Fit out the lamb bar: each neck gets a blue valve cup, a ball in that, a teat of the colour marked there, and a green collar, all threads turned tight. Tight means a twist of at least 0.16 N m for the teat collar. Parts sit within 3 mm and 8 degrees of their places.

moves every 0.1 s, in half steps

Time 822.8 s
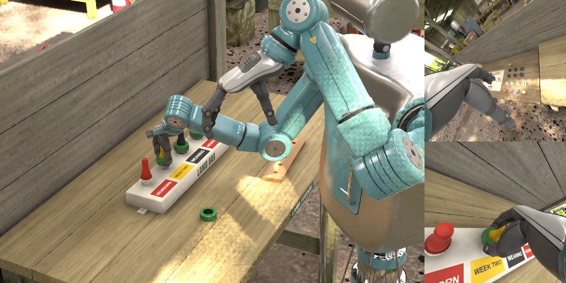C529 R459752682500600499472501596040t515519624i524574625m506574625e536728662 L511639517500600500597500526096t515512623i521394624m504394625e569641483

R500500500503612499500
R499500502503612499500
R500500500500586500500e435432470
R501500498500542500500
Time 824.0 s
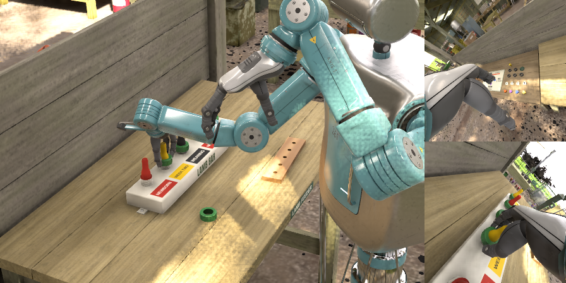C529 R459752682500600500532500595044t516517624i524576625m506576625e522716652 L511639517500600500597500526096t515512623i521394624m504394625e569641483

R500500500500406500500t499497500i500503500m500503500
R500500500500390500500t500496500i500504500m500503500
R500500500500388500500t500497500
R499500502500388500500e571540593
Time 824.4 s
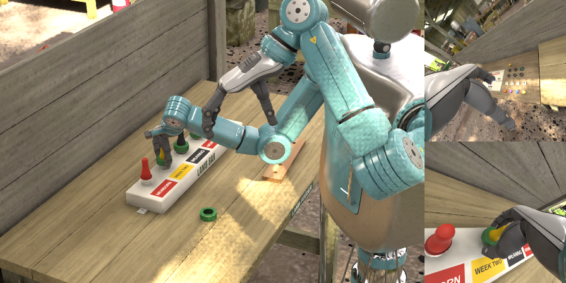C529 R459752682500600500454500589051t515513624i524580625m506579625e537729659 L511639517500600500597500526096t515512623i521394624m504394625e569641483

R499500502500388500500m500501500e562524614
R500502500500386500500
R500500500498388499500
R499498502498388499500
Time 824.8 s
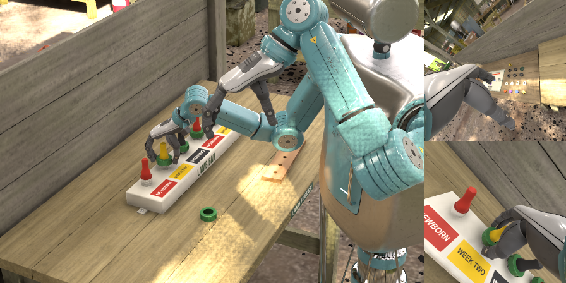C529 R460752681501600501403500525052t515513624i524580625m507580625e549731682 L511639517500600500597500526096t515512623i521394624m504394625e569641483

R499500502497388501500
R498500504497388501500
R498500504498390499500
R498498504498390499500e452446547
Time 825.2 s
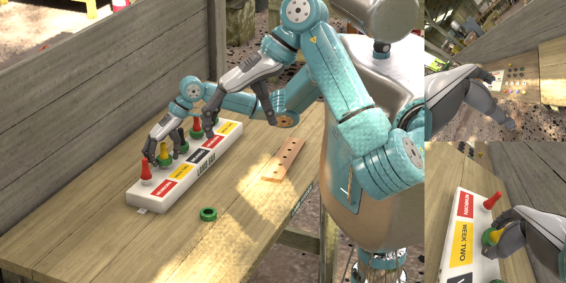C529 R460753681500600502416501445052t515513624i524580625m507580625e548723700 L511639517500600500597500526096t515512623i521394624m504394625e569641483

R498498504496388498500
R498498504498388499500
R498498504498396499500
R499498502498434499500
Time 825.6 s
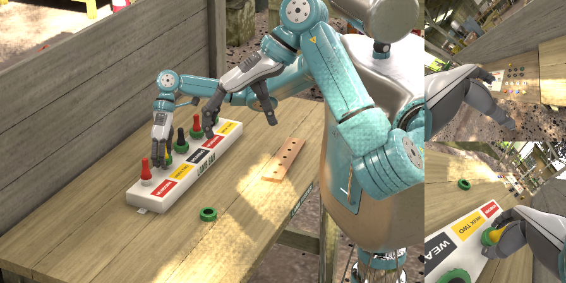C529 R459752682500600500478500402052t515513624i524580625m507580625e533710702 L511639517500600500597500526096t515512623i521394624m504394625e569641483

R500496500500476500500
hold
hold
hold
hold
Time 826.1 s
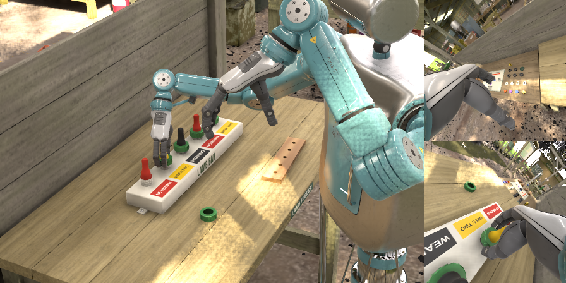C529 R460752682500600500482500402052t515513624i524580625m507580625e530708701 L511639517500600500597500526096t515512623i521394624m504394625e569641483

R499502502500504500500t500505500i500495500m500495500
R500502500500506500500
R500500500500506500500t500505500i500495500m500495500
R500500500500508500500t500504500i500495500m500495500
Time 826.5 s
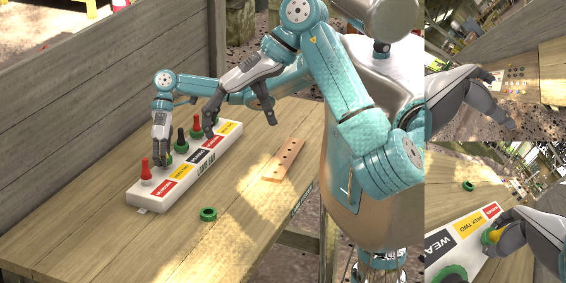C529 R460752682500600500479500402044t515517624i524575625m506576625e531709701 L511639517500600500597500526096t515512623i521394624m504394625e569641483

R500500500500516500500t500502500i500499500m500499500
R500500500500528500500t501508499i499497499m500498499
R500500500500562500500t502513498i499496499m500496498e551536509
R500500500500594500500i499495499m500495498
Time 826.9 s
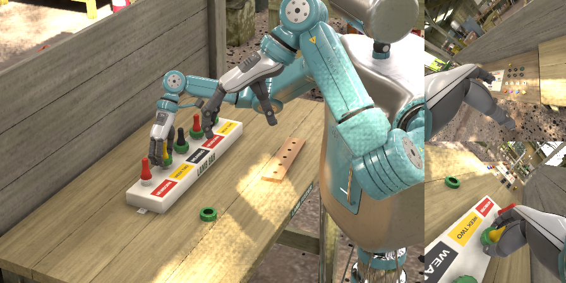C529 R460752682501600500447501415041t515519624i524574625m507574625e537713703 L511639517500600500597500526096t515512623i521394624m504394625e569641483

R500500500499608502500t502514498i499493499m500494499e576554495
R501500498499612502500
R499500497500614500500e544552453
R499500497500614500500
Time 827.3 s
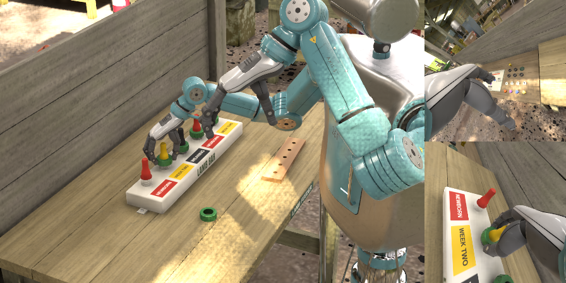C529 R460752682500600500402500482040t515519624i524574625m507574625e550724698 L511639517500600500597500526096t515512623i521394624m504394625e569641483

R498500499500612500500
R498500499500612500500
R498500499500614500500
R499500497500614500500
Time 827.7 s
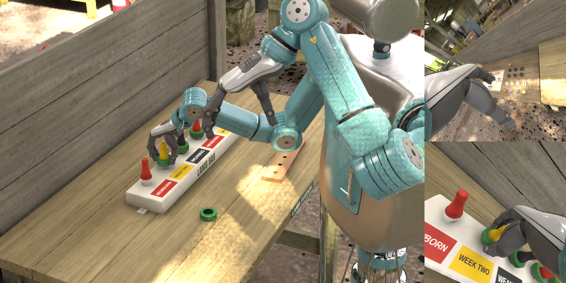C529 R460752682500600499421500561040t515519625i524574625m507573625e548731680 L511639517500600500597500526096t515512623i521394624m504394625e569641483

R499500497503612499500
R499500497501612498500
R498500499501614498500
R498500499501614498500
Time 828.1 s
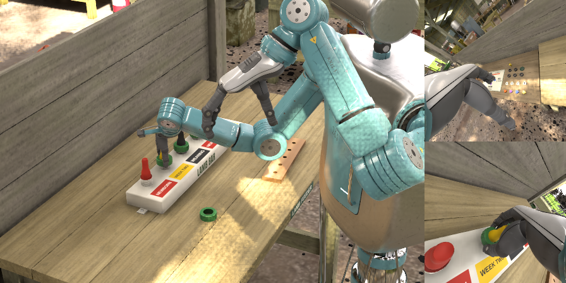C529 R460753682499600499492501600040t515518625i524573625m507573625e534727661 L511639517500600500597500526096t515512623i521394624m504394625e569641483

R498500499501612498500
R498500499501604498500
R499500497501566498500e446442473
R499500497501524498500
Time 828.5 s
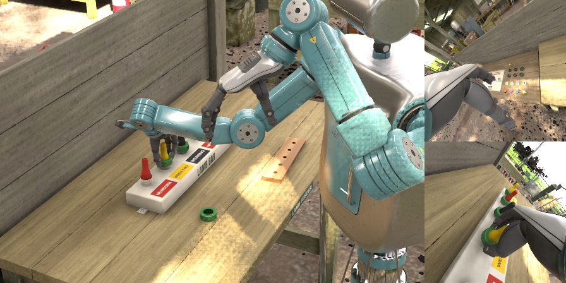C529 R460753682499600500549500587040t514518625i524573625m507573625e520714653 L511639517500600500597500526096t515512623i521394624m504394625e569641483

hold
hold
R501500498499496497500t502511498i500496499m500496499
R501500498500490500500t501504500i500498500m500499500
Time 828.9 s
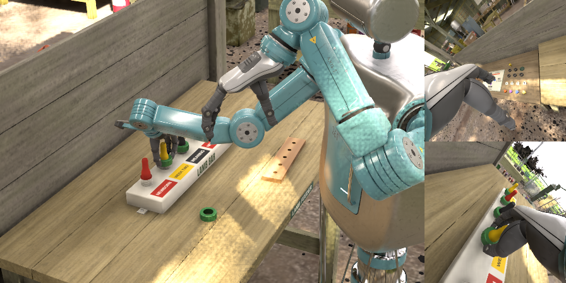C529 R460753682500600500549500587040t515519625i524574625m507574625e519713652 L511639517500600500597500526096t515512623i521394624m504394625e569641483

R500500500500480500500t500499500i499500500m500501500
R498500499500468500500t499498500i500501500m500501500
R498500499500438500500t499498500i500501500m500502500
R500500500500406500500t499498500i500502500m500502500
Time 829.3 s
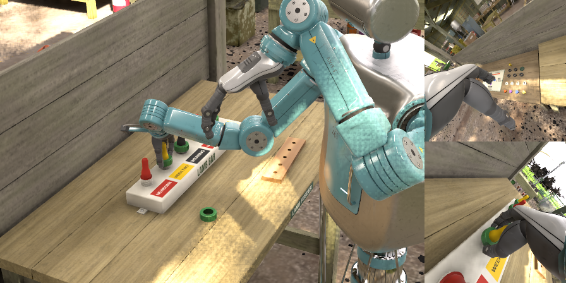C529 R459753682500600500515500599045t514516625i524576625m506576625e525719653 L511639517500600500597500526096t515512623i521394624m504394625e569641483

R500500500500390500500t500495500i500504500m500505500
R500500500500388500500t500497500e576554561
R500500500500388500500t501498500m500503500e568538594
R500500500500388500500
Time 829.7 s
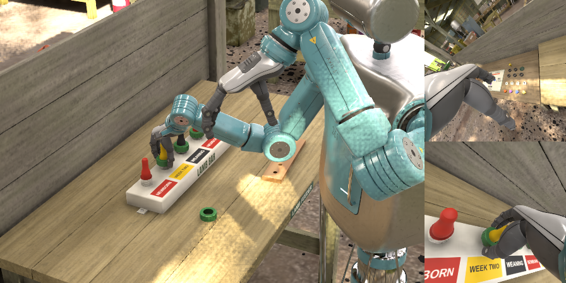C529 R459753682500600500437500577052t515513625i524579625m506580625e541731666 L511639517500600500597500526096t515512623i521394624m504394625e569641483

R500500500500388500500i500501500e551506604
R500500500498388499500
R501500503498388499500
R498498504498388499500
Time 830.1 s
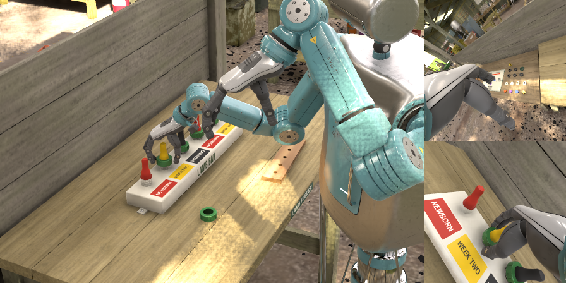C529 R460753681500600501400500504052t515513625i524580625m506580625e550730688 L511639517500600500597500526096t515512623i521394624m504394625e569641483

R498498504498388499500
R498498504498390499500e474450565
R498500504498390499500
R498498504498388499500
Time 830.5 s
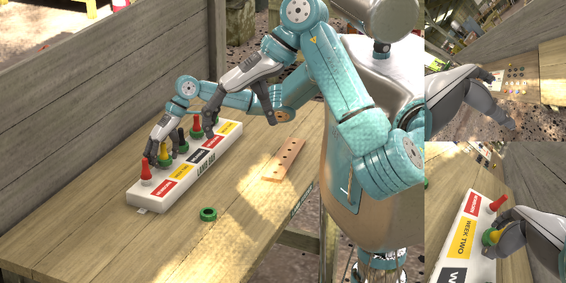C529 R460753681500600502429501429052t515513625i524580625m506580625e546720702 L511639517500600500597500526096t515512623i521394624m504394625e569641483

R498498506498388499500e417442501
R497498503498396499500
R498496499498434499500
hold
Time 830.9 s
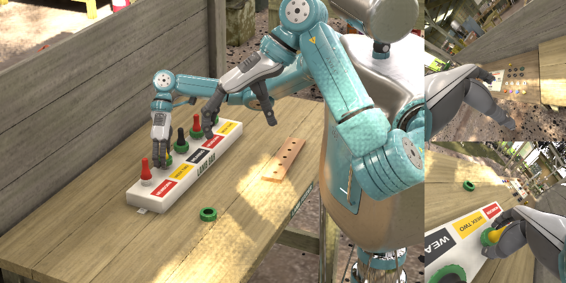C529 R459752681500600500481500402052t515513625i524580625m506580625e530709701 L510639517500600500597500526096t515512623i521394624m504394625e569641483

R501500503500496500500
hold
hold
R500500500500504500500t500503500i500497500m500497500
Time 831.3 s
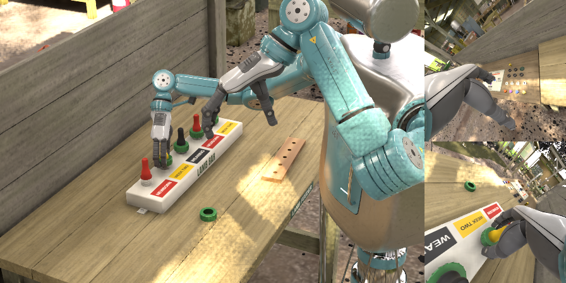C529 R460752682500600500483500402052t515513625i524580625m506580625e530708701 L511639517500600500597500526096t515512623i521394624m504394625e569641483

R500500500500506500500t500505500i500495500m500495500
R500500500500508500500t500505500i500495500m500495500
R500500500500510500500t500505500i500495500m500495500
R500500500500516500500t500501500i500496500m500496500
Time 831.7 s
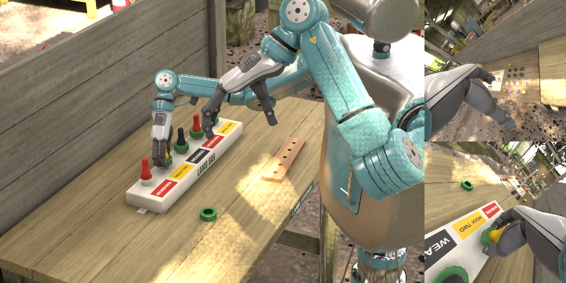C529 R460752682500600500476500403043t515517625i524575625m506575626e531709701 L511639517500600500597500526096t515512623i521394624m504394625e569641483

R500500500500528500500t500504499i500499500m500498499
R500502500500560500500t501510498i500497499m500497498
R500502500500594500500t502514497i499495499m500495498
R500500500500610500500t502513498e575552497
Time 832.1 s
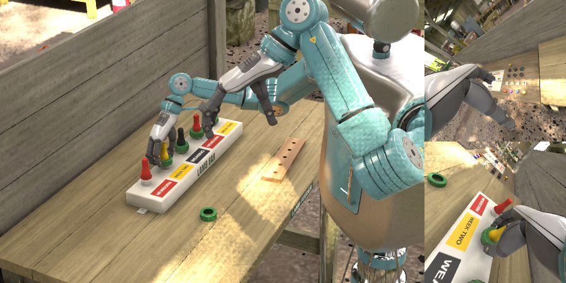C529 R460753682501600501431501428040t514519624i524575625m507574625e541716704 L511639517500600500597500526096t515512623i521394624m504394625e569641483

R501500498500612500500t502513498i499493499m500494499
R501500498499612502500e544552453
R501500498499612502500t503512498
R501500498500614500500
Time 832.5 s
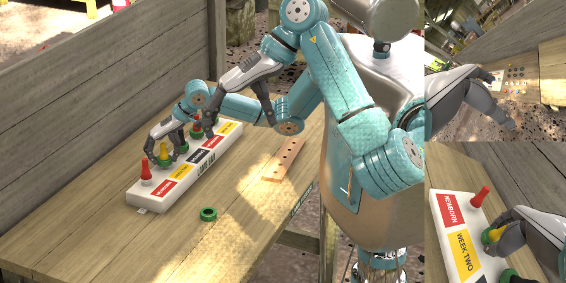C529 R460753682500600500400500492040t514519624i524574625m507574625e551726695 L511639517500600500597500526096t515512623i521394624m504394625e569641483

R499500497500614500500
R499500497500614500500
R499500497501614498500
R499500497501612498500
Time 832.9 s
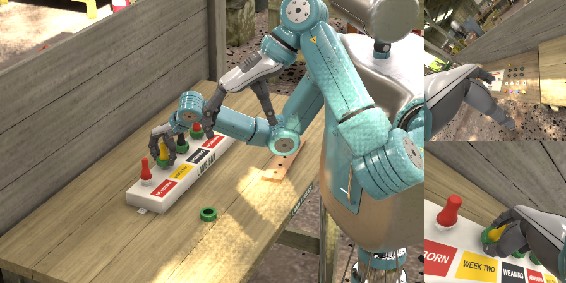C529 R460753682500600499435500576040t515519624i524574625m507574625e545731675 L511639517500600500597500526096t515512623i521394624m504394625e569641483

R499500497501612498500
R499500497501614498500
R499500497501614498500
R498500499501612498500
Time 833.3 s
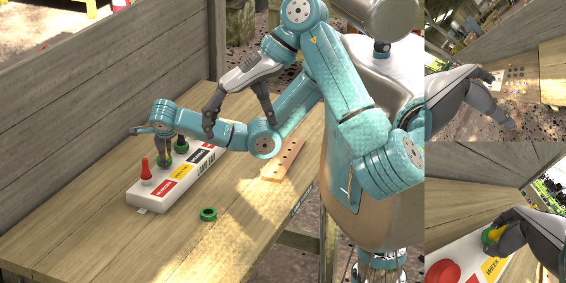C529 R460753682499600499503501600040t515518624i524574625m507573625e530724658 L511639517500600500597500526096t515512623i521394624m504394625e569641483

R498500499501604498500
R499498497501566498500e446442475
R499498497501524498500t504514498
hold
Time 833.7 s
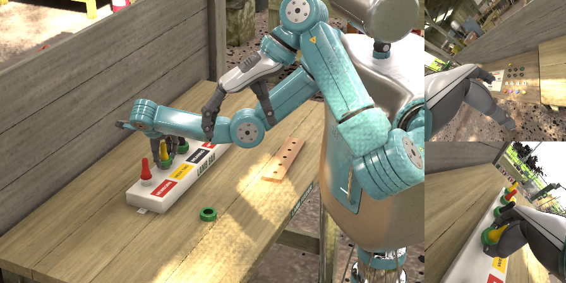C529 R460753682499600500550500586040t514518624i524574625m507573625e519713653 L511639517500600500597500526096t515512623i521394624m504394625e569641483

hold
R498500499499496497500t503510498i499495499m500496499
R498500499500490500500t501503500i500498500m500499500
R498500499500480500500t499499500i500501500m500501500
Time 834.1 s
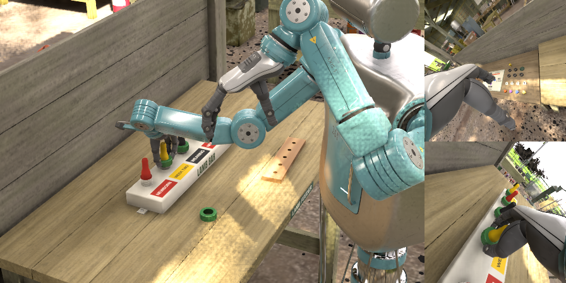C529 R460753682500600500546500589041t515518624i524575625m506574625e520714653 L511639517500600500597500526096t515512623i521394624m504394625e569641483

R498500499500468500500t499498500m500501500
R498500499500436500500t500498500i500502500m500502500
R500500500498406499500t500498500i500502500m500502500
R503500499500390500500t500496500i500504500m500504500
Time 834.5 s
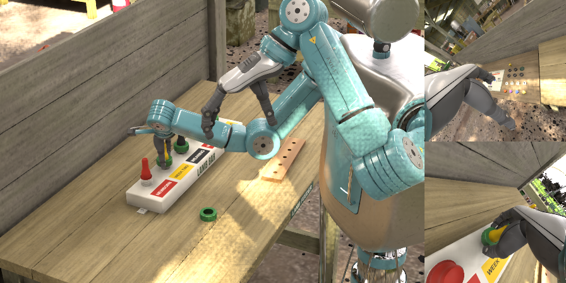C529 R459753682500600500494500600046t515515624i524577625m506576625e529723655 L511639517500600500597500526096t515512623i521394624m504394625e569641483

R500500500500388500500
R499500502500388500500t500498500m500503500e568538594
R500500500500388500500i500501500e561522613
R501502498500388500500i500501500
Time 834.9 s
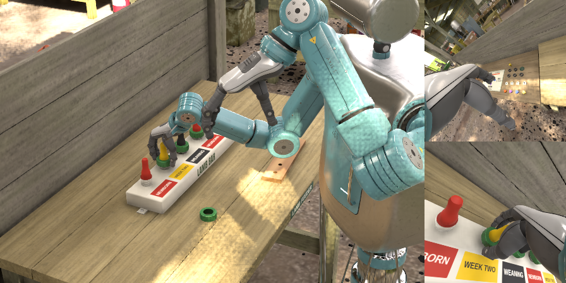C529 R459753682500600501429500570052t514513624i524579625m506580625e545732673 L511639517500600500597500526096t515512623i521394624m504394625e569641483

R500500500498388499500
R499498502498388499500
R498498504498388499500
R498500504498388499500
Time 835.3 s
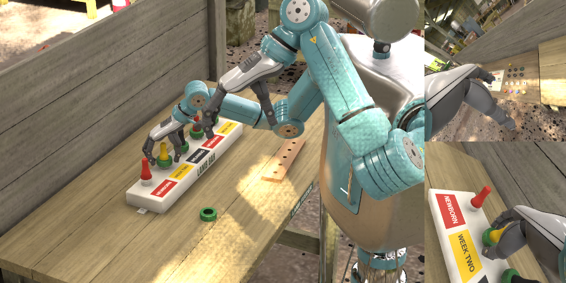C529 R460753681500600501400501494052t514513624i524580625m506580625e551728693 L511639517500600500597500526096t515512623i521394624m504394625e569641483

R498500504498390499500
R498498504498390499500e453446545
R498498504496390498500
R498498504498388499500
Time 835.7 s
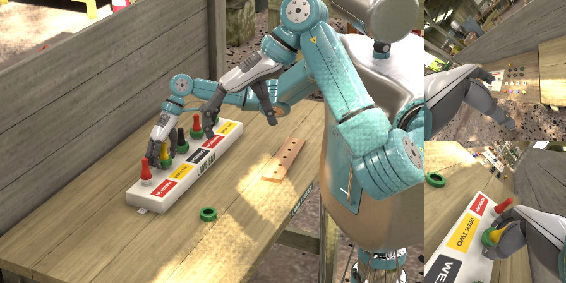C529 R460753682501600501445501416052t514513624i524580625m506580625e542716704 L511639517500600500597500526096t515512623i521394624m504394625e569641483

R499498502498396499500
R499496502497434501500
hold
R500500500500496500500
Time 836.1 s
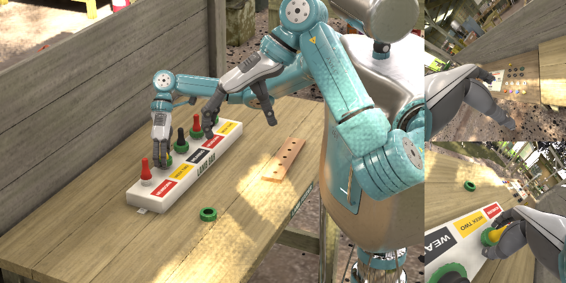C529 R460753682500600499482499402052t514513624i524580625m506580625e530708702 L511639517500600500597500526096t515512623i521394624m504394625e569641483

hold
hold
hold
hold
R502502501
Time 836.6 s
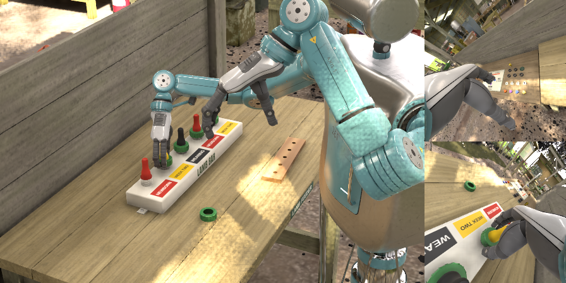C529 R459753682500600500482500402052t514513624i524580625m506580625e530708702 L511639517500600500597500526096t515512623i521394624m504394625e569641483

hold
hold
hold
R499500502502502501500t501506500i500495500m500495500
R499500502502506501500
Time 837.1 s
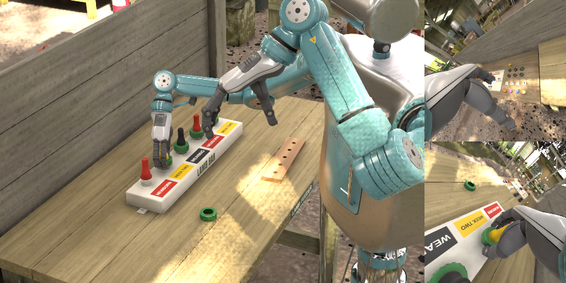C529 R460753682500600500481500402047t515515624i524578625m506578625e530708702 L511639517500600500597500526096t515512623i521394624m504394625e569641483

R500500500500508500500i500495500m500495500
R500500500500508500500t500504500i500495500m500495500
R500500500500516500500t500501500i500499500m500499500
R500500500500528500500t500507499i499498499m500497499
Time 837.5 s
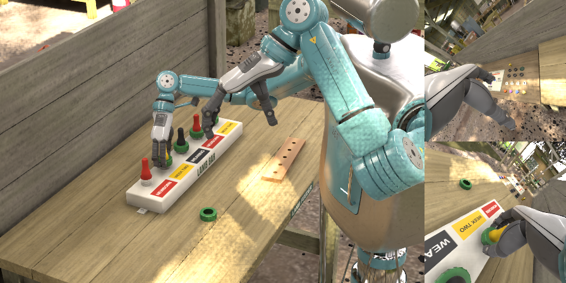C529 R460753682500600500471500404043t515517624i524575625m507575626e532710703 L511639517500600500597500526096t515512623i521394624m504394625e569641483

R500500500500562500500t501512498i499496499m500495498e550534510
R500500500500594500500t502513498i499495499
R500500500499608502500t501513498i499493500m500493499e575552497
R500500500499612502500i499493499
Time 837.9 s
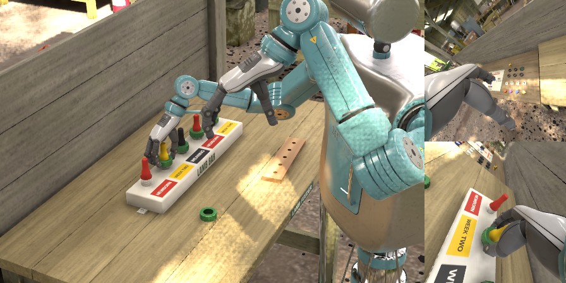C529 R460753682500600501418500443040t515519624i524574625m507575625e545718704 L511639517500600500597500526096t515512623i521394624m504394625e569641483

R500500500498614499500
R500500500498614499500m499493498e521550435
R500500500500612500500
R500500500502612501500
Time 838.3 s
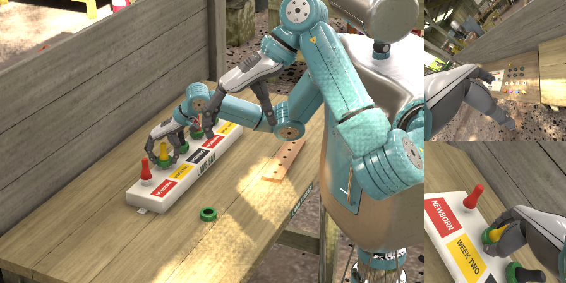C529 R460753682500600499403500523040t515519624i524574625m506574625e551729691 L511639517500600500597500526096t515512623i521394624m504394625e569641483

R500500500502614501500
R499500502500614500500
R499500502501612498500
R500500500501612498500
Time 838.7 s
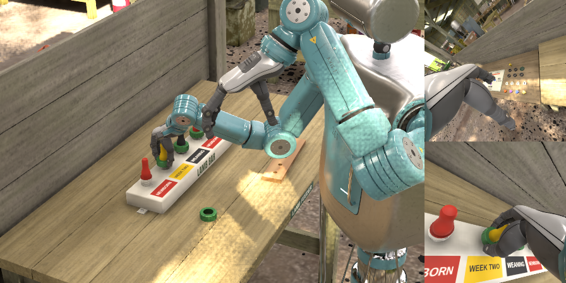C529 R460753682500600499443501582040t515519624i524574625m506574625e542731671 L511639517500600500597500526096t515512623i521394624m504394625e569641483

R500500500503614499500
R500500500503612499500
R502500501503612499500
R501500503502604501500
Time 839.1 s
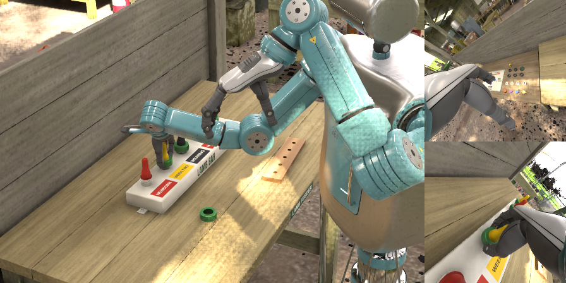C529 R460753682500600500523500597040t515519624i524574625m506574625e525720656 L511639517500600500597500526096t515512623i521394624m504394625e569641483

R500500500500566500500e451446477
hold
hold
hold
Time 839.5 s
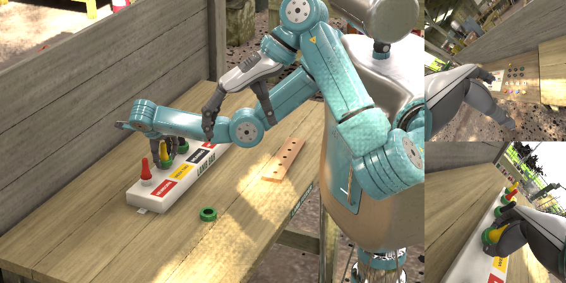C529 R459753682500600500550500586040t515519624i524574625m506574625e519713653 L511639517500600500597500526096t515512623i521394624m504394625e569641483

R500500500500494500500t501510499i500496500m500495499
R500500500500490500500t500503500i500499500m500498500
R500500500500488500500t500499500i500501500m500501500
R500500500500482500500m500501500
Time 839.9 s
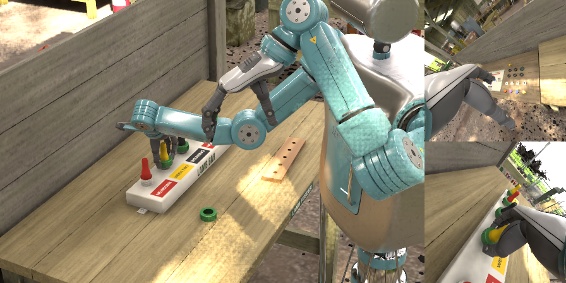C529 R459753682500600500544500590043t516517625i524575625m506575625e520715653 L511639517500600500597500526096t515512623i521394624m504394625e569641483

R500500500500450500500t499498500i500502500m500502500
R500500500500414500500t499498500i500502500m500503500
R502500501502396501500t499496500i500504500m500504500
R502500501500394500500
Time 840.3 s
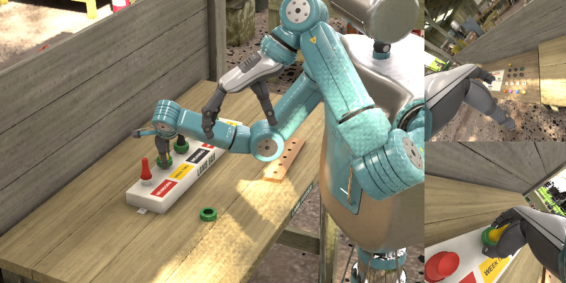C529 R460754682500600500483500598049t515514625i524578625m506579625e532725657 L511639517500600500597500526096t515512623i521394624m504394625e569641483

R499500502500394500500t500498500m500502500e570542580
R498500499500394500500e563526603
R500500500500394500500i500501500
R502500501498394499500
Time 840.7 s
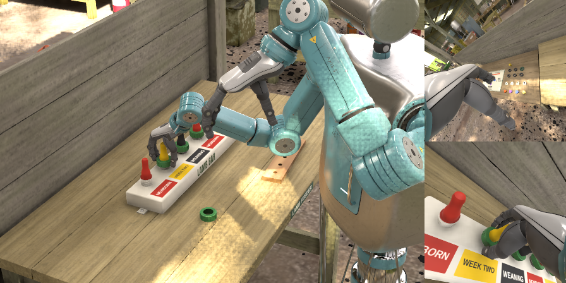C529 R460754682500600501418500557052t515513625i524580625m506580625e546732675 L511639517500600500597500526096t515512623i521394624m504394625e569641483

R499500502498392499500
R499498502498394499500
R498498504497394501500
R498500504497394501500
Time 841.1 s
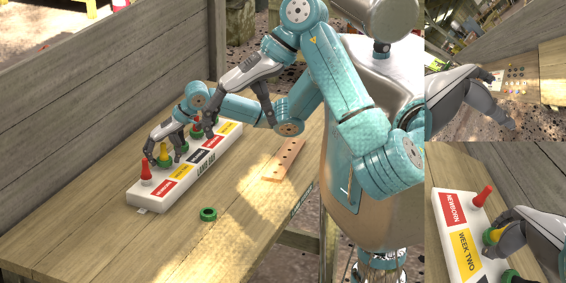C529 R460754681500600501402500480052t515513625i524580625m506580625e551727694 L511639517500600500597500526096t515512623i521394624m504394625e569641483

R498500504498394499500
R498498504498394499500
R496498505498396499500e436450518
R497498503498402499500
